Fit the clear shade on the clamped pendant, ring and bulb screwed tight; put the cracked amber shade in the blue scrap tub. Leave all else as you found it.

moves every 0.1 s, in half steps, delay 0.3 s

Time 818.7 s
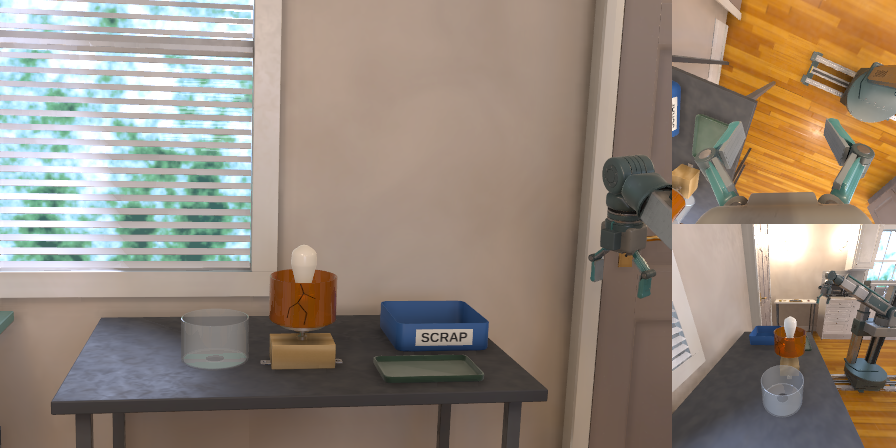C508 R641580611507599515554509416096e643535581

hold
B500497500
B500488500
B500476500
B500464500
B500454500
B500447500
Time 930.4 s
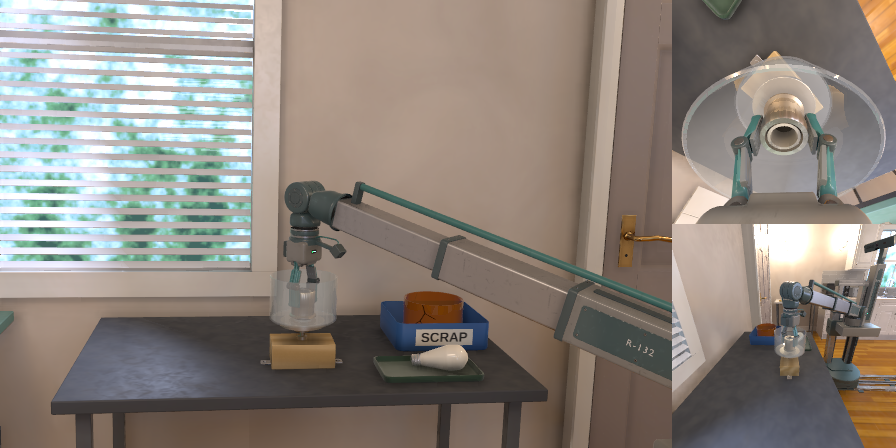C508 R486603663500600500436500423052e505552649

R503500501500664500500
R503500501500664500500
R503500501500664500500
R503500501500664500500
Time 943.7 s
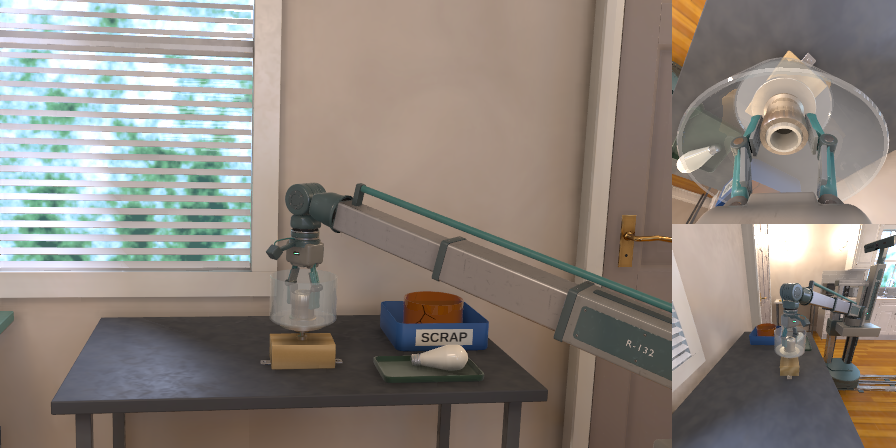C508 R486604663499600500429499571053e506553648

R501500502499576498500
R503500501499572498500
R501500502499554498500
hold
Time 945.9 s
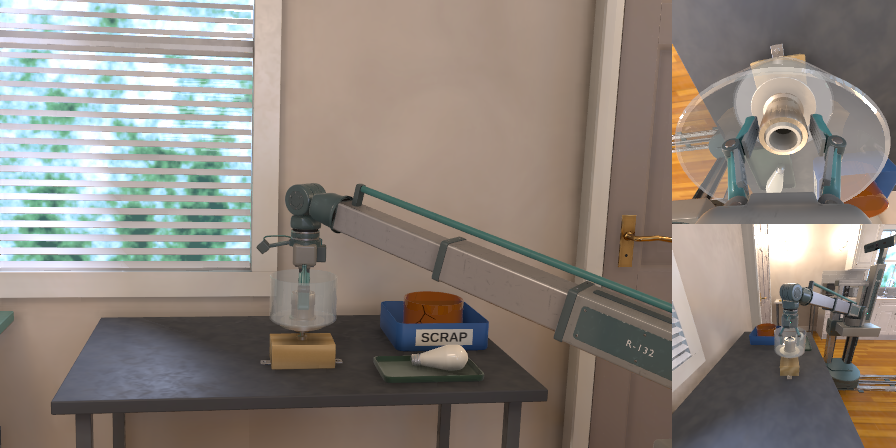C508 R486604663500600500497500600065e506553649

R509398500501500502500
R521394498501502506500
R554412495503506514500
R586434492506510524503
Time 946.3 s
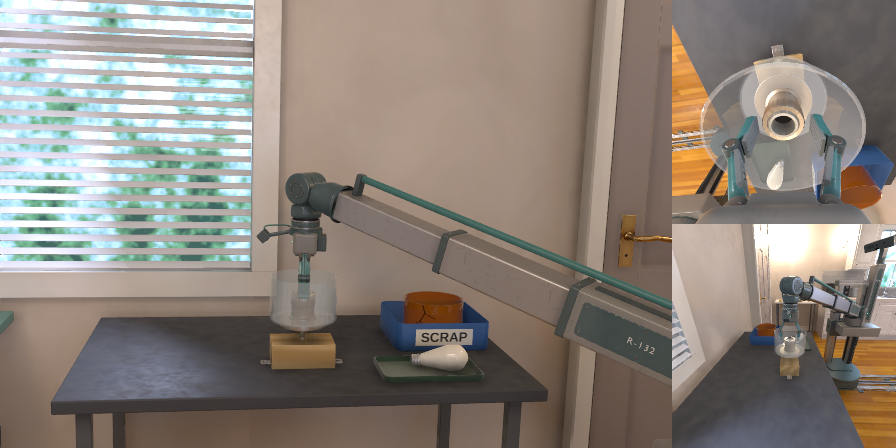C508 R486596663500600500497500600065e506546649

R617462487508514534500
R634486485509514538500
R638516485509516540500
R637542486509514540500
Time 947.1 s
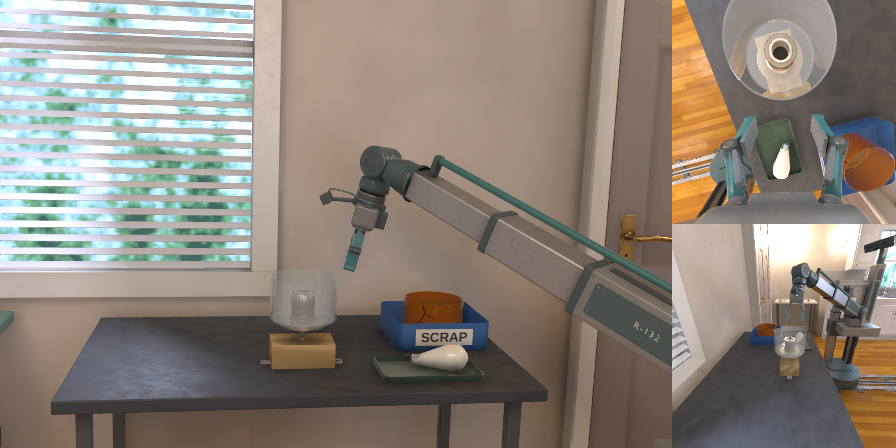C508 R514582660472596508509494599068e547536640

R630584485504512538500
R632578486503512541504
R637568486503512541500
R637562486503512541500
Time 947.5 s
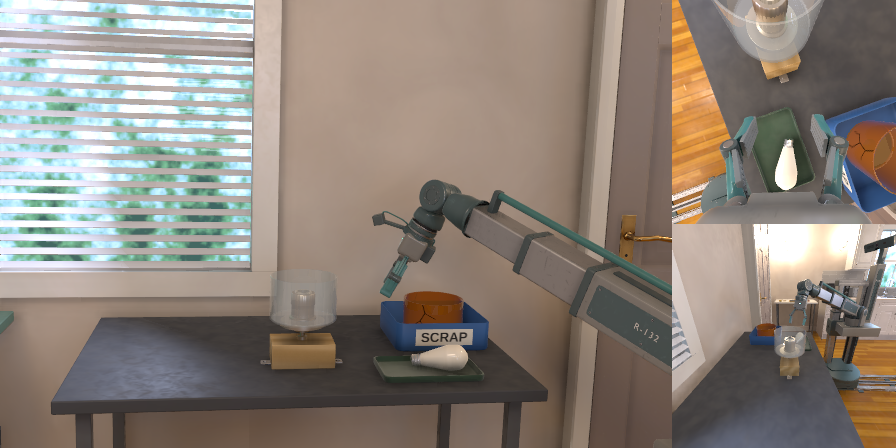C508 R535595658453587514517494598069e577554632

R621558487503510537500
R597556488501508529500
R563548492501506520500
R536540495
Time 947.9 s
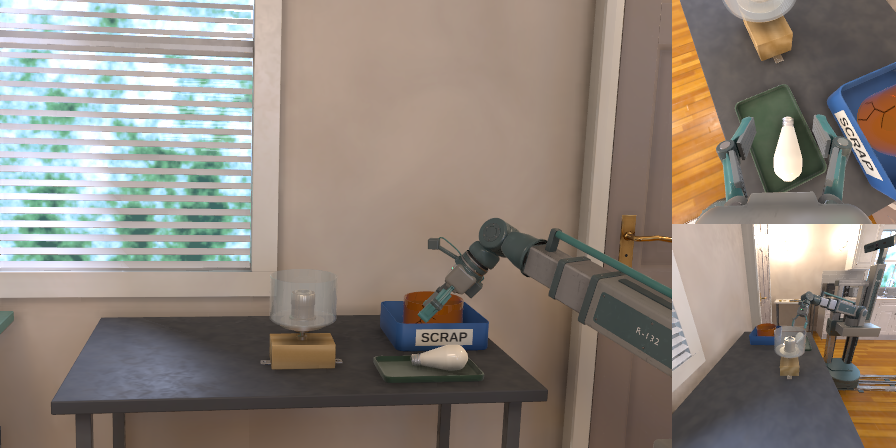C508 R557607656435574519525497597073e607571625

hold
hold
hold
R500502500
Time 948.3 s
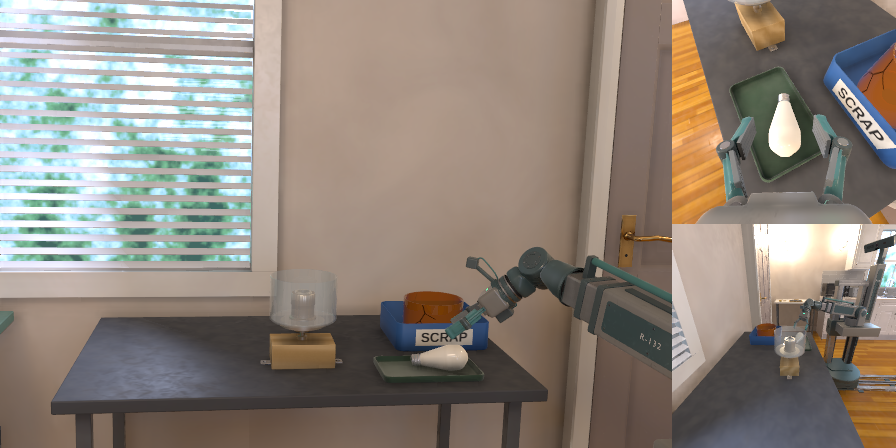C508 R569615654427564522529500596073e622583620

hold
hold
R498508501
R498518501
R495536503
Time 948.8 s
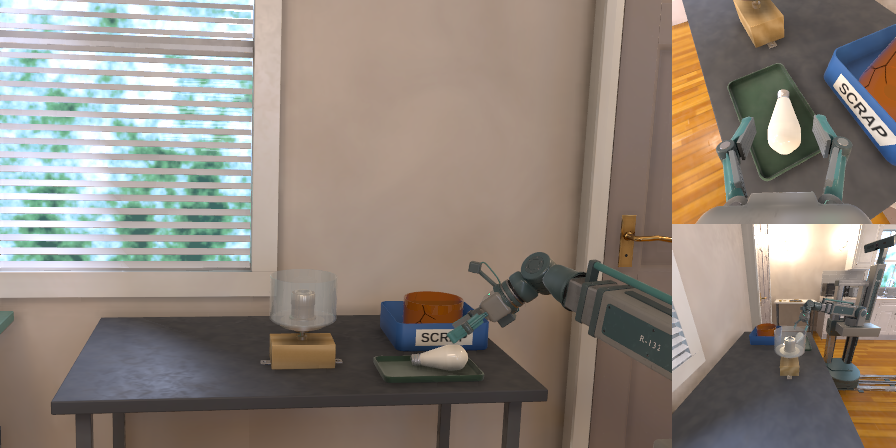C508 R570617654427564522529500596073e623584619

R492552502
R490562503
R490564503
R494554501
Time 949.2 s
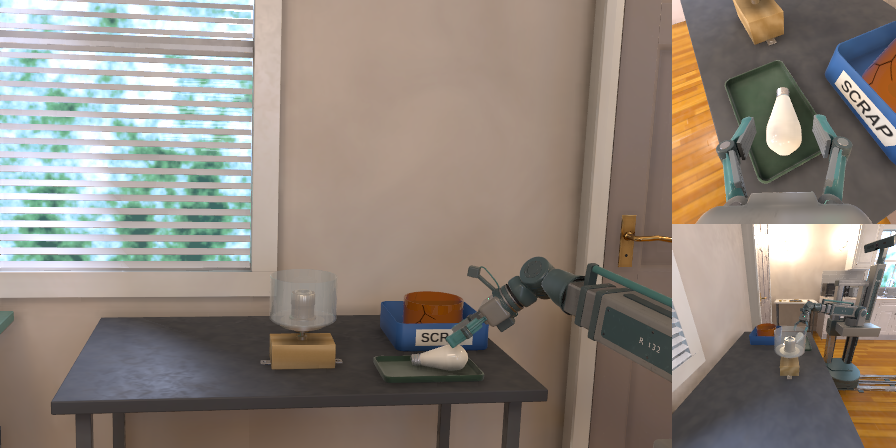C508 R570620654427564522529500596073e623586619

R496540500
hold
R498510501
hold
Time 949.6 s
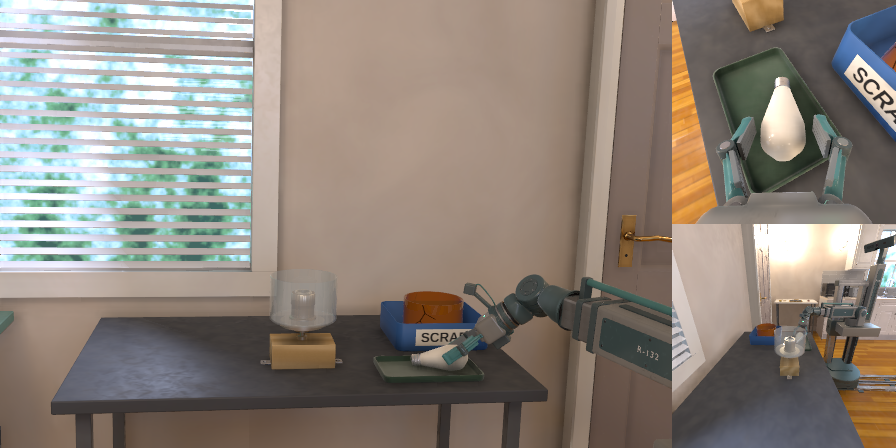C508 R568630655427564522529500596073e622594620

hold
hold
R500500500500500500476
hold
hold
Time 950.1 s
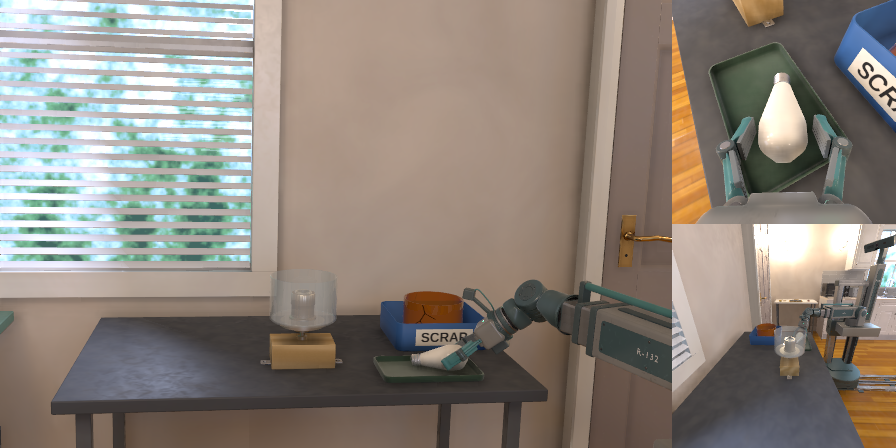C508 R568632655427564522529500596073e621596620

hold
hold
hold
R500500500500500500491
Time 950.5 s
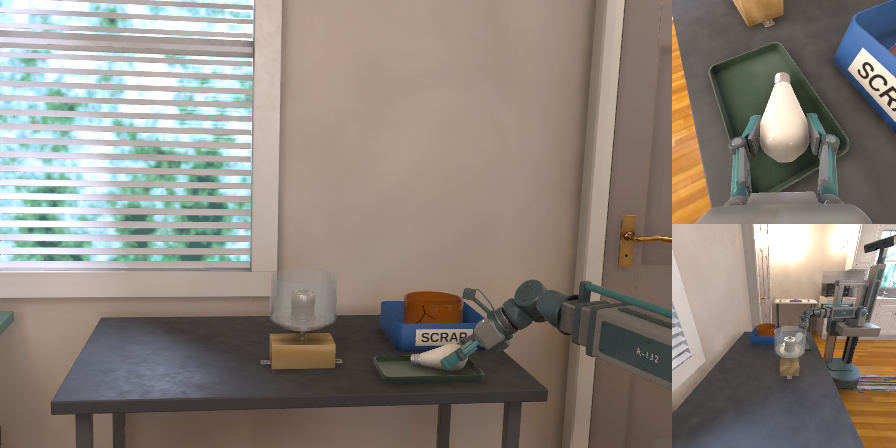C508 R568632655427564522529500596055e621596620

hold
hold
hold
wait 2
R500488500
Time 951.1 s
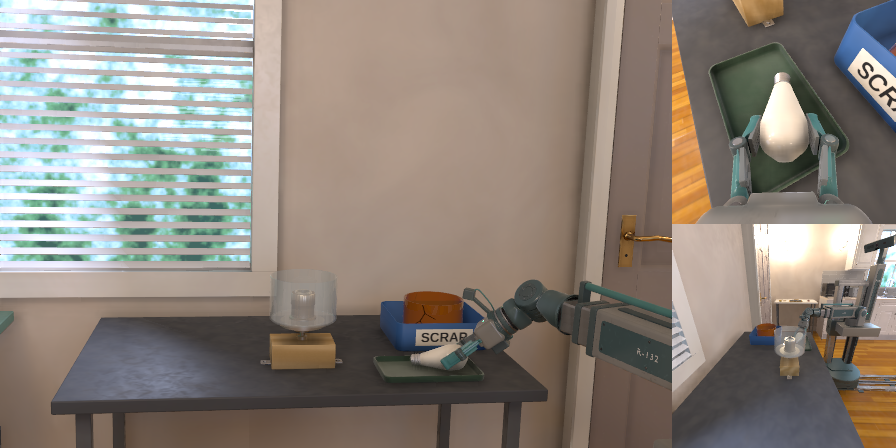C508 R568632655427564522529500596054e621596620

R498470501
R494442501505494497500
R485418501514484493500
R465406502529464483500
R446402505546442476500
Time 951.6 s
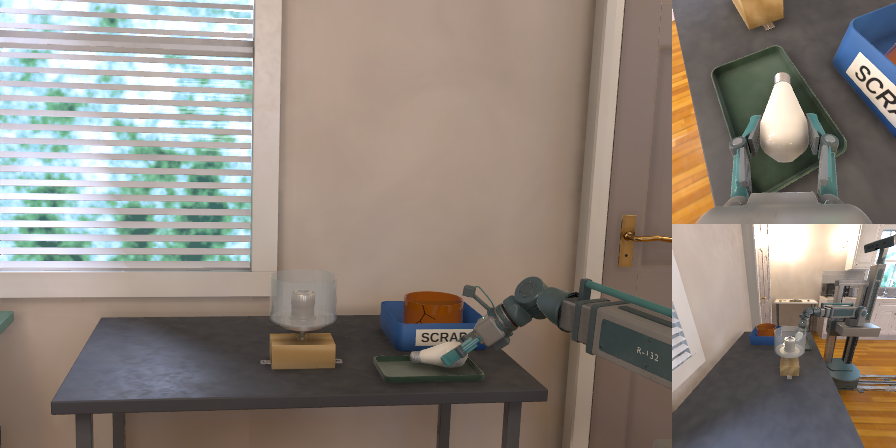C508 R568629655427564522529500596054e621595620

R428404508560422469500
R417408509568408467500
R412408509571400468500
R410410508572394470500
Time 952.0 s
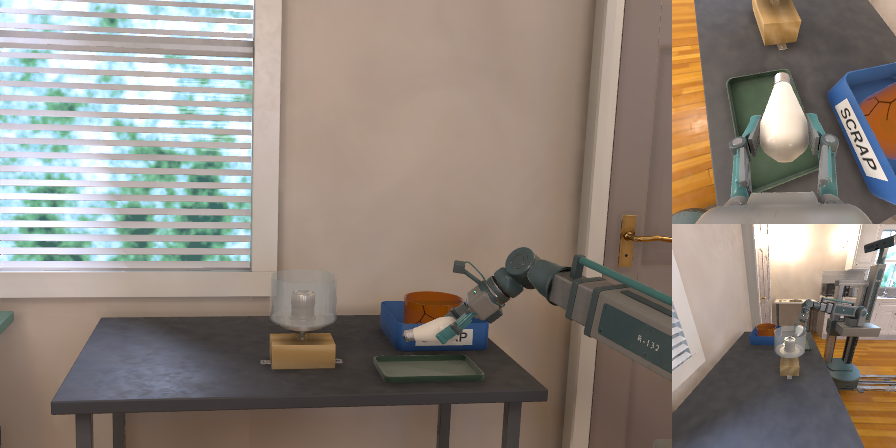C508 R562615655429568518507481598054e616582623

R410408508569392473500
R408404509568388479500
R408402509565386482500
R410400508564384485500
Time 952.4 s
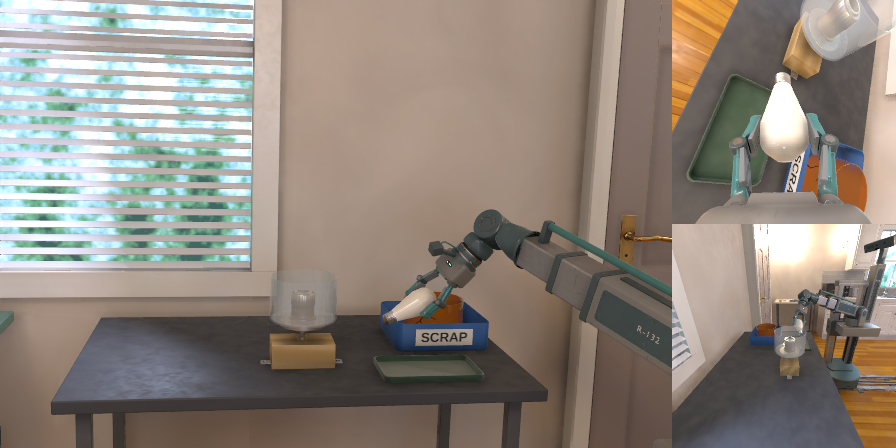C508 R548600657435575509451450571054e601566631

R409398507562382488500
R410398508559380492500
R408396509556378496500
R408400509554378499500
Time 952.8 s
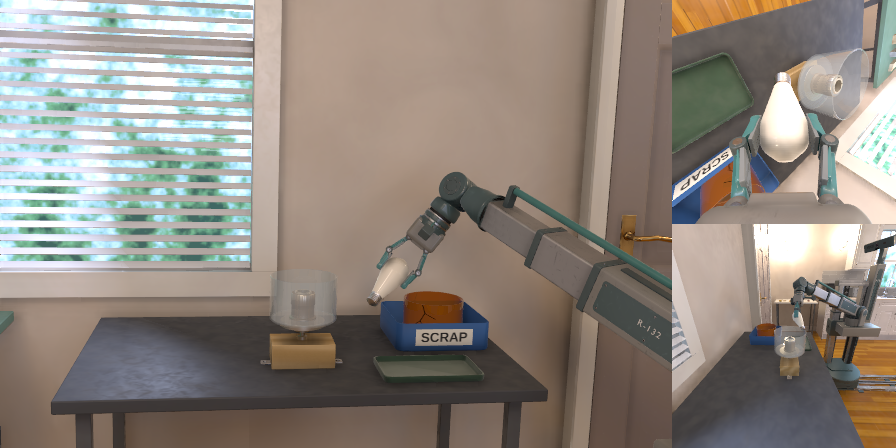C508 R533584658441581498419442507054e583549640

R408408509551376503500
R410422508548376507500
R410444508544374511500
R410466508541374515500
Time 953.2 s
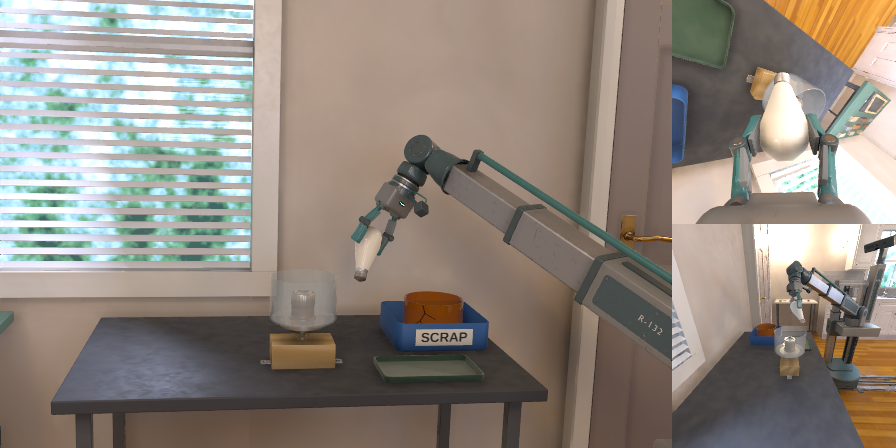C508 R518568660449585487437453439054e565531649

R410484508539374518500
R410496508536374522500
R412502509531378525500
R420512510527388526500
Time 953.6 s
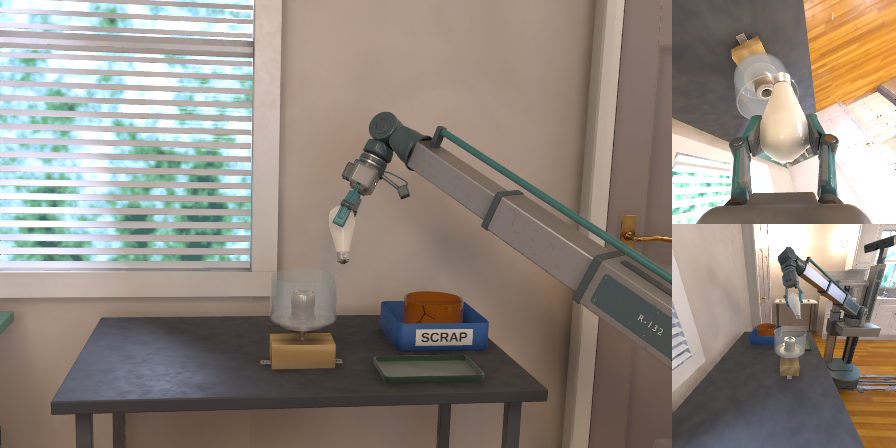C508 R504559661458587476496472404054e546520658

R436528506518410522500
R454546503514436518500
R476560501507464510500
R489570501
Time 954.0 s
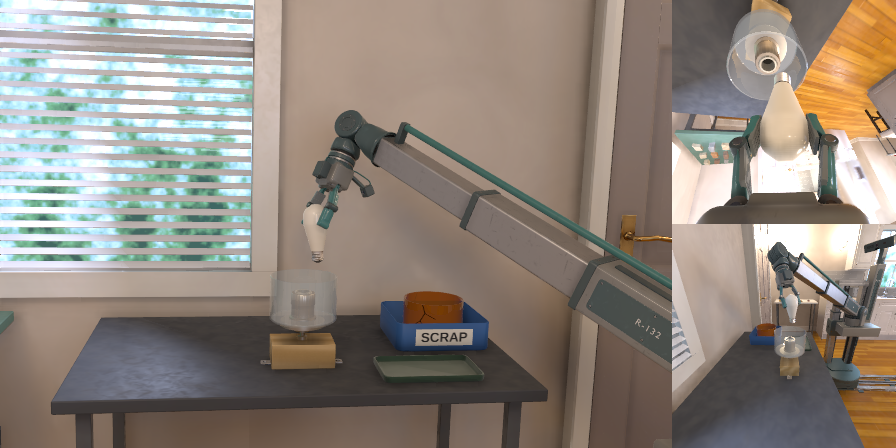C508 R490560663466588465559491420054e528519666

R496560502
R500546500501498502500
R500528500
hold
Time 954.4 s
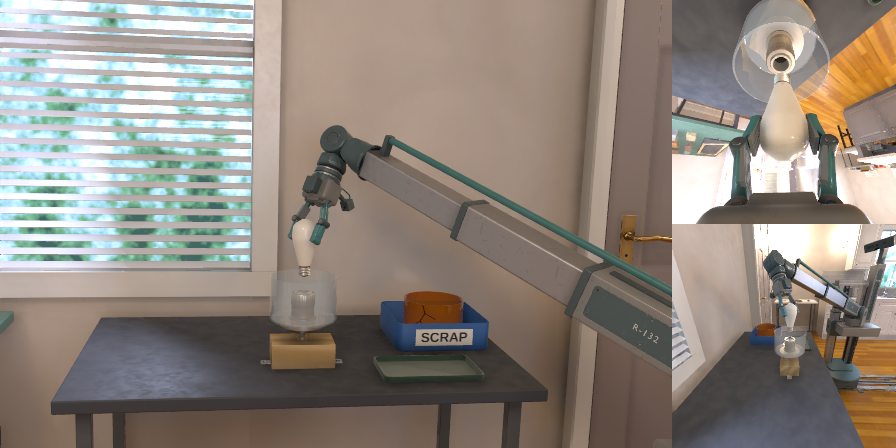C508 R486569663469587462575498434054e521527668

hold
hold
hold
R500502500
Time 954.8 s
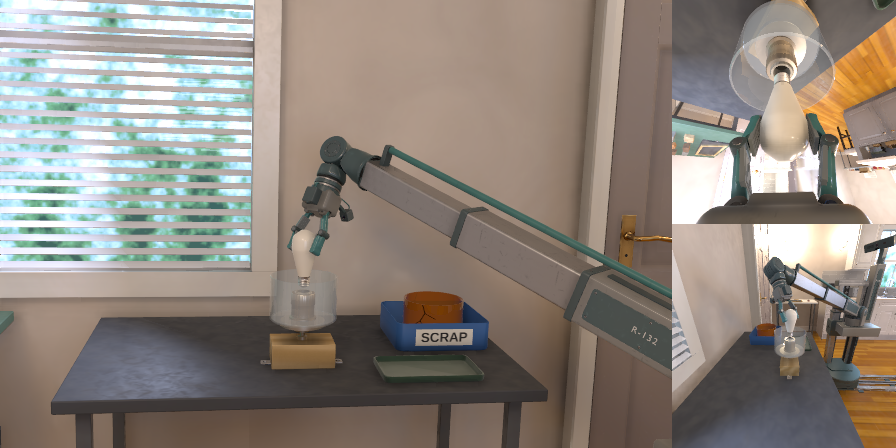C508 R486574663469587462576499435054e521532668

R500506500
R501514502
R501522502
R501526502
R500528500
R500524500
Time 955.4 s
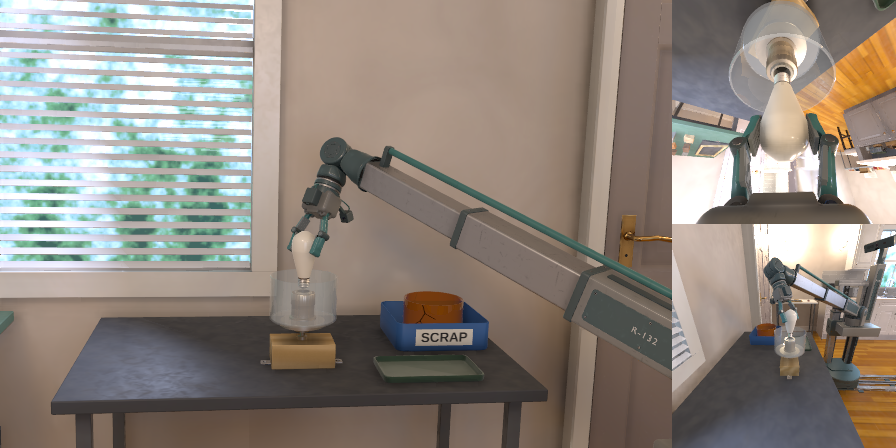C508 R486575663469587462576499435054e521533668

R500518500
hold
hold
hold
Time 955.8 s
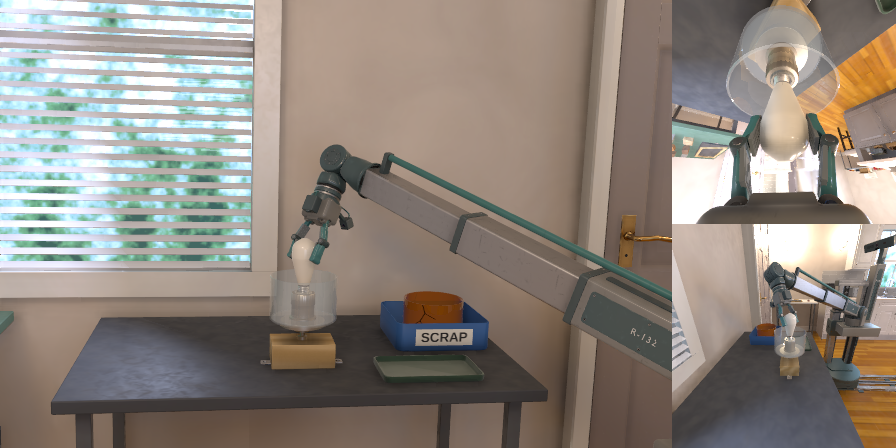C508 R486579663469587462576499435054e521537668

R503502501502516499500
R503504501502532499500
R503504501502556499500
R501504502501572497500
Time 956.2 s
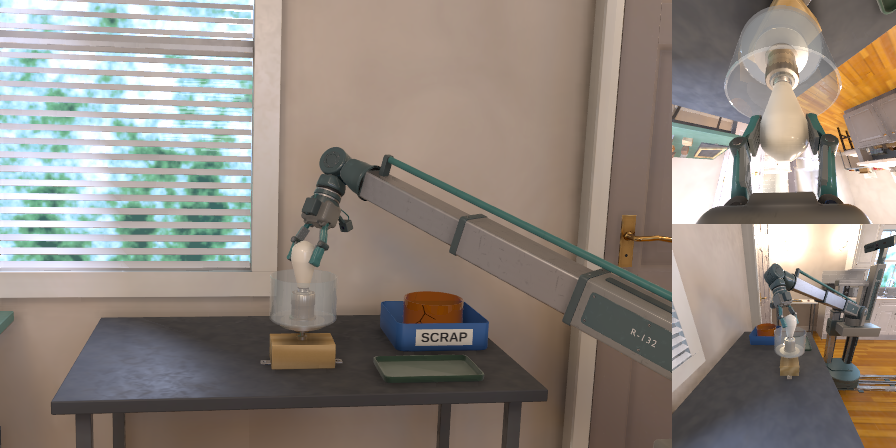C508 R486580663469587462576499435054e521538668

R501504502503586492500
R501504502506594486500
R501504502504602478500
R501504502502608474500
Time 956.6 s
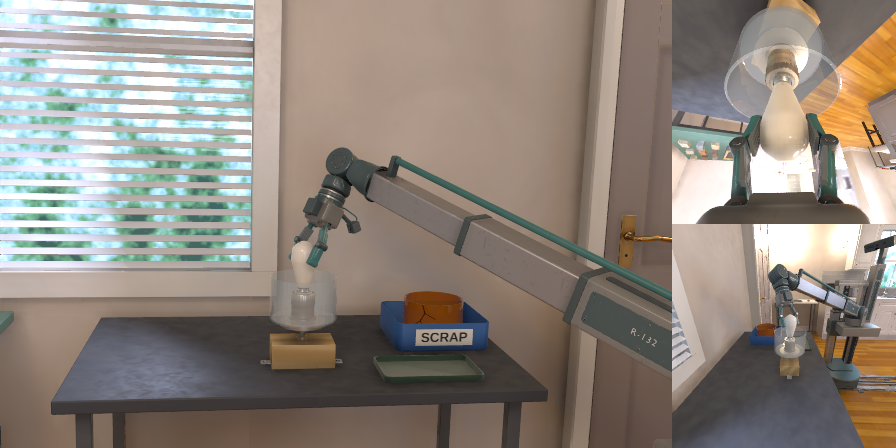C508 R486580663461587471558499418054e525538663

R501504502497616472500
R501502502493622470500
R501502502487626471500
R502502504482630473500
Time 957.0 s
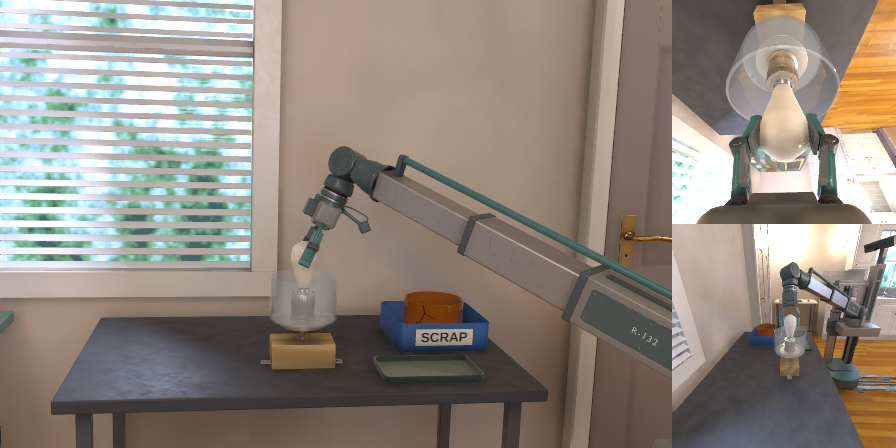C508 R486580663460592496507499400055e526536650

R502502504476634476500
R502500504472636481500
R502500504469640487500
R504500503469642491500
